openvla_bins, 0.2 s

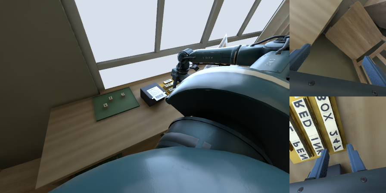R 202 -49 673, 1 70 71, 46 63 -63, 38. L -507 84 259, 0 71 71, -65 54 -54, 110. Base. Head -50 45. Camera 1292, 0 -71 -71

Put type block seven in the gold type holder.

143 100 110 128 149 148 170 128 128 128 128 128 128 255 128 128 128 128 128
